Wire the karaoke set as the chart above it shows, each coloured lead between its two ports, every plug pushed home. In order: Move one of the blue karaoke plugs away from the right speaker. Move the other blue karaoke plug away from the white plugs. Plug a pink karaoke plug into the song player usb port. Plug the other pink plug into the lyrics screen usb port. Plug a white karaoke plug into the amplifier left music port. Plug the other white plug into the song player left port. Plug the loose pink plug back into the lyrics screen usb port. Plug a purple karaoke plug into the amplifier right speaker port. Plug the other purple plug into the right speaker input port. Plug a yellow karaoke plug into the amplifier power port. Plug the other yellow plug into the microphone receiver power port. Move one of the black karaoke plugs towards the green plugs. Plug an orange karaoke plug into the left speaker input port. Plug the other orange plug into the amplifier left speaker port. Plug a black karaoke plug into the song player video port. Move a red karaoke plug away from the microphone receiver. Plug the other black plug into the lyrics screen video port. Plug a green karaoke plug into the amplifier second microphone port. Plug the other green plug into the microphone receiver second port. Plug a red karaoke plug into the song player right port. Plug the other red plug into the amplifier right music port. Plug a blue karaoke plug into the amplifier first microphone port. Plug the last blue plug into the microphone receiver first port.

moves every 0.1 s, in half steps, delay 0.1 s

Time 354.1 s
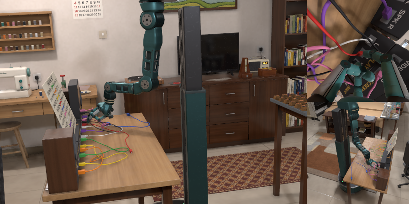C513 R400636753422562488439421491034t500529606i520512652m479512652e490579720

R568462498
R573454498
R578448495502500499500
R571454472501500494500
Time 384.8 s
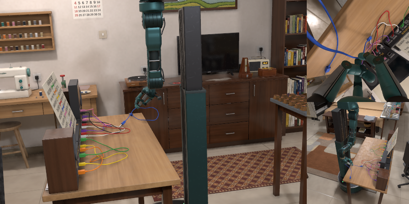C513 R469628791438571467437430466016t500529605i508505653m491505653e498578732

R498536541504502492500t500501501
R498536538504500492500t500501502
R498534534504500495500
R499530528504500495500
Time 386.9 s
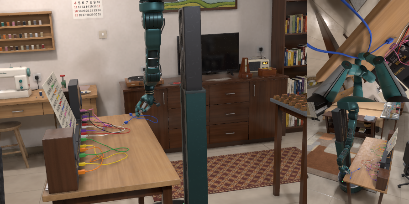C513 R468646810446579471431438463016t500530605i508505653m491505653e495572751

Ri509505499m491505499
Rt500500501
Ri510506500m491505500
Ri509505501m491505501
Rt500499499
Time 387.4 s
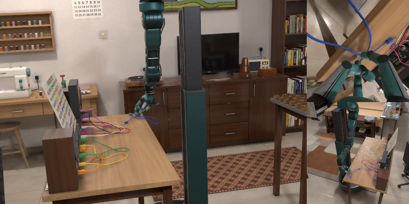C513 R468646810446579471431438463028t500530606i516509652m484509652e495572751

Rt500499498m496502500
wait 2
Rt500500501
hold
Rt500501502
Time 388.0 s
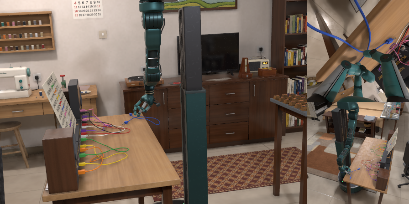C513 R468646810446579471431438463036t500529606i522513653m478513653e495572751

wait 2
R499468506
R496450498504496499500
R484444472502484499500
R468450446503470498500
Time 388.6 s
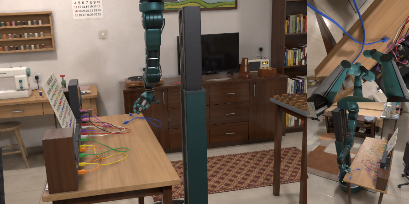C513 R468642809446579470431438463037t500530607i522513653m478513653e495572749

R453468426506460498500
R443490413505452496500
R444512407503450498500
R451524417502452499500
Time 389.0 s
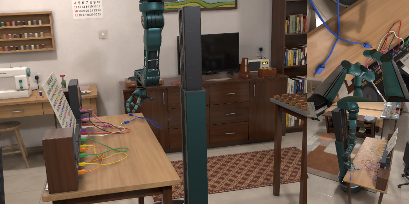C513 R458636793460581458444442441037t500530607i522513653m478513653e492576739

R464524434502462499500
R475520456500472500500
R487512475500486500500
hold
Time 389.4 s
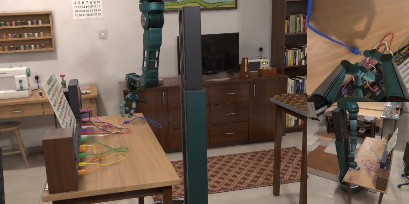C513 R452640781473582450461443428037t500530607i522513653m478513653e491577732

hold
hold
hold
hold
R501502494
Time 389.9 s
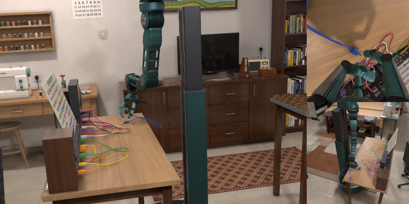C513 R451640781473582450461443428037t500530607i522513653m478513653e490577732

hold
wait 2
R499502496
hold
R500500497500506500500
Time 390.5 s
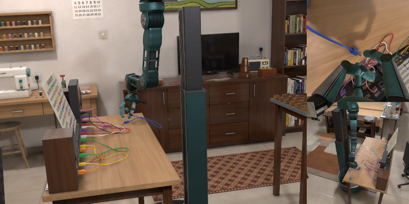C513 R452640780473582450461443428037t500530607i522513653m478513653e491577732

R503496498500516500500
R506496495500526500500
R506498495500534500500
R505502496500534500500
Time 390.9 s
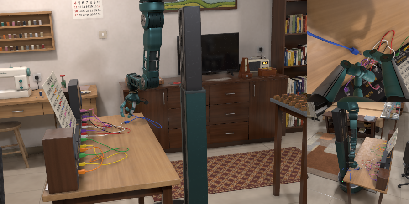C513 R452640781467582453453443433037t500530607i522513653m478513653e492578730

R505506496500528500500
R503508498500518500500
hold
R499502496500502500500
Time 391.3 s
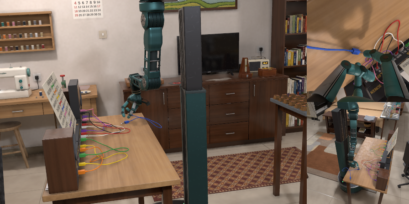C513 R453640781458582460441442444037t500530607i522513653m478513653e494578727

hold
hold
R499520496
R499536496
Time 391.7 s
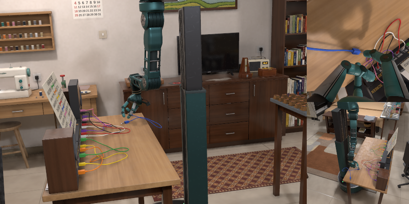C513 R453640781458582461440442444037t500530607i522513653m478513653e494579727

R499538496
R498530497
R500518497
R500506497503500500500
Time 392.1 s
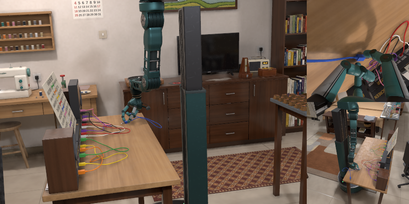C513 R452648781458582460440442444037t500530607i522513653m478513653e493578728

hold
hold
Ri491495500m509495500
R499502496i482490492m518490492
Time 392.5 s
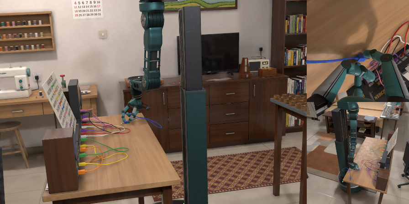C513 R453648781458582461440443444037t500530607i522513653m478513653e493578728

Ri481489490m519489490
Ri482489489m518489489
Ri482490488m518490488
hold
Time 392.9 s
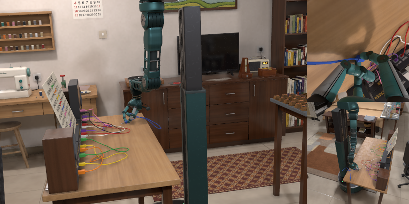C513 R453648781458582461440443444023t500530607i513507650m487507650e493578728

hold
hold
Rt500499499
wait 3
R499476496
R497454490500502500500
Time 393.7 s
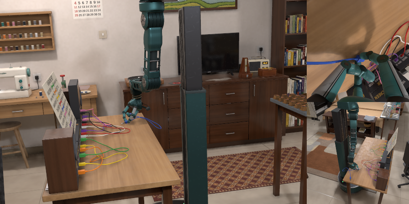C513 R453648781458582461440443444022t500529606i513507650m487507650e493578728

R489450458500512500500
R482458424500520500500
R475468399498526501500
R470478388498530501500
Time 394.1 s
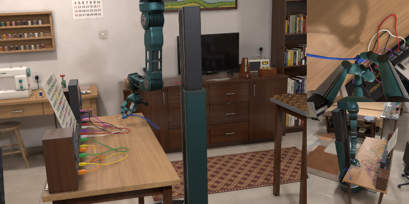C513 R451638774455582465436443448022t500529606i513507650m487507650e496579720

R466488389498526501500
R462492394497522502500
R458496399497516502500
R455498402497514502500
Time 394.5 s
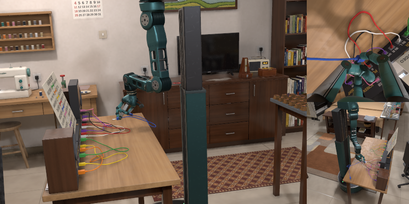C513 R443634750448582475427442463022t500529606i513507650m487507650e507579707

R452500404498510501500
R449500403498508501500
R448502402498506501500
R445504401497504502500
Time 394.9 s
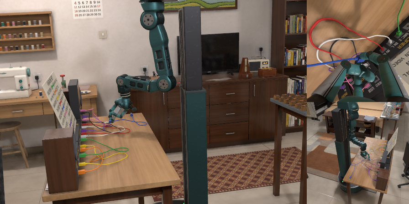C513 R434633732446581479425442469022t500529606i513507650m487507650e514578708

R447504400497504502500
R450504398498504501500
R457506395497506500500
R465506392497508500500
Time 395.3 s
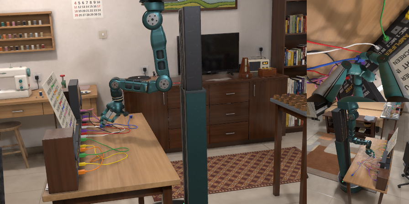C513 R424633712444581481425441472022t500529606i513507650m487507650e510579715

R477508395498510501500
R489510397498510501500
R502510402498512501500
R507512405497514500500
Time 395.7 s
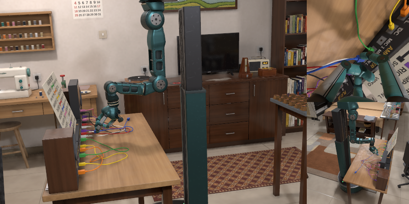C513 R420634691442580485423440478022t500529606i513507650m487507650e502580716

R502522412497512500500
R489532421498510501500
R478536449500506500500
R472534476499502498500
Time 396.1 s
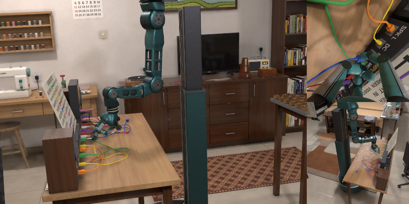C513 R420638675440579490422439485022t500529606i513507650m487507650e495579712

R480522493
hold
hold
hold
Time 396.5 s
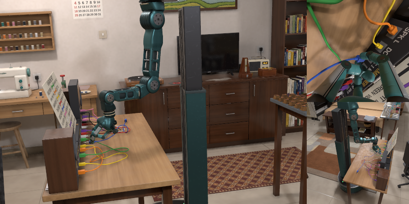C513 R417641674440579490422439486022t500529606i513507650m487507650e491579709

hold
hold
R498506494
R498508494
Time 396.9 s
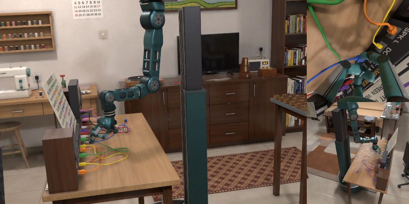C513 R417641674440579490422439486022t500529606i513507650m487507650e491579709

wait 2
R498504497
hold
R493504498
R486502495
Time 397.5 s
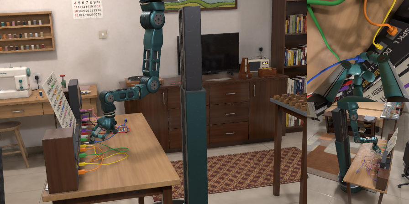C513 R417642673440579489422439486022t500529606i513507650m487507650e491579709

R481500494500502497500
R481502494
R478504494
R471504491
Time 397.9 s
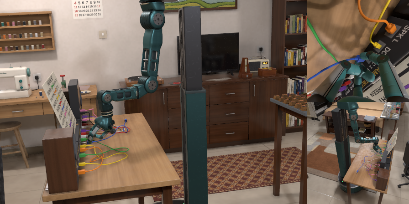C513 R414641673441580490421440486022t500529606i513507650m487507650e488579707

R468504491
R468504491
R466502490
R468502491
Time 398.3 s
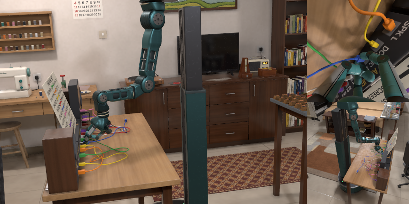C513 R409641672441580490421440486022t500529606i513507650m487507649e484578704

R466502490
R462502488
R467502489t500501501
hold
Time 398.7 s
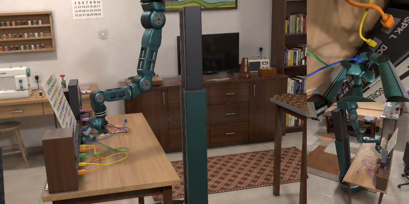C513 R405641672442581490421441486022t500529606i512507649m487507649e480577703

R481502491
R490502493
R498502494
R505504496
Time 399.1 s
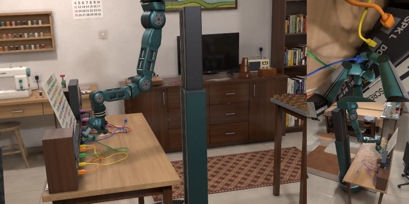C513 R406641672442581490421441486022t500530607i512507649m487507649e481577703

R508504497
hold
hold
Ri500500498m500500498
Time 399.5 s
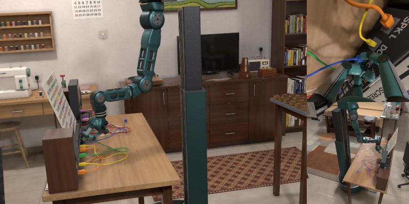C513 R406641672441580490421440486023t500530607i513507650m487508649e482577704

Ri509505498m491505498
Rm491505498
R503504498i509505498m491505498
Ri507504502m493504502
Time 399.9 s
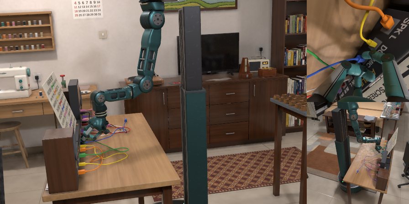C513 R407641672441580490421440486034t500530607i519511647m480512648e482577704

Ri503501504m498501504
Ri499500504m501499504
Ri498499503m503499503
hold
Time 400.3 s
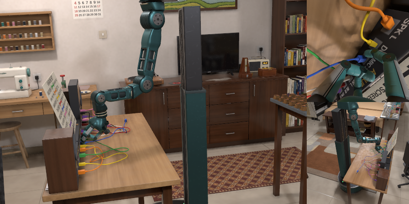C513 R407641672441580490421440486039t500530607i523513651m476514651e483577704

hold
hold
hold
R507482500
R520462507500504500500
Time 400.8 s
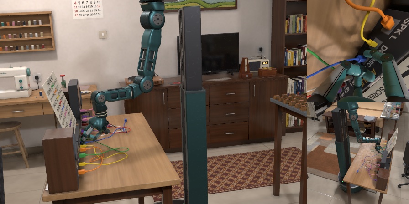C513 R407641672441580490421440486037t500530607i522513652m478513652e483577704

R530464538501518502500
R536478570500532503500
R538490596500544503500
R538498606501550502500
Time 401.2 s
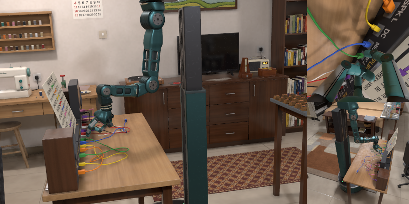C513 R414633683439579499421439499037t500530607i522513652m478513652e490579709

R539504610501552502500
R538504609502552503500
R538504609502552503500
R536502607502552503500
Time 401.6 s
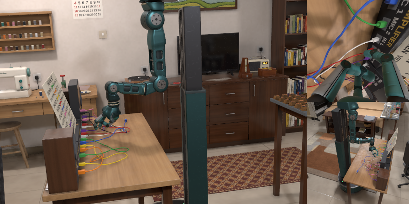C513 R422633708442578522427438528037t500530607i522513652m478513652e503580716

R536504607502550503500
R535504608504552502500
R535502608504552502500
R535502608504552502500
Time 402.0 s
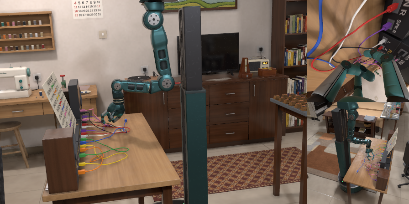C513 R430633732453577543443437552037t500530607i522513652m478513652e513579716

R535502608504552502500
R536502610506552501500
R534502611504552499500
R534502611504552499500
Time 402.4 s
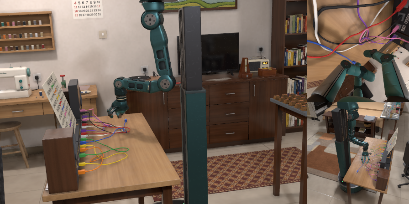C513 R439633757471576558467435568037t500530607i522513652m478513652e514578711

R531502606506548501500
R529502598504544499500
R522500578503536500500
R515500554503526500500
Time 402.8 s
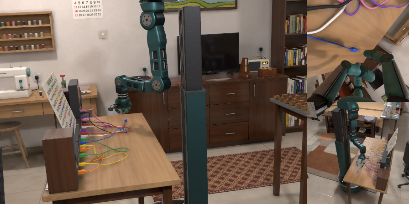C513 R446633777490575565489434574037t500530607i522513652m478513652e506579710

R506502525
R501502504502504499500
hold
hold
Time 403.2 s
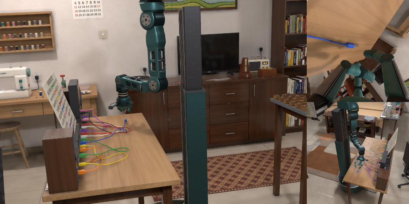C513 R448633785498574567498433574037t500530607i522513652m478513652e502580712

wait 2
R496502495
R496500495
R496500495
hold
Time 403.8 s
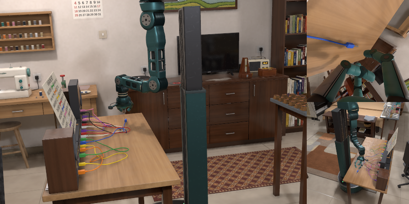C513 R448633784498574567498433574037t500530607i522513652m478513652e502580713

hold
hold
R498506494
R498520494e473518520
R499534496e473534520
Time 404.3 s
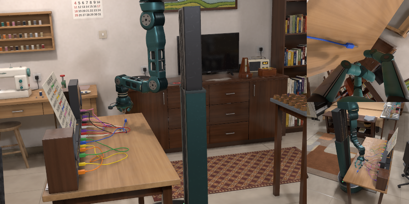C513 R448633784497574567498433574037t500530607i522513652m478513652e502580713

R499538496e473542520
R498530497e473532520
hold
hold
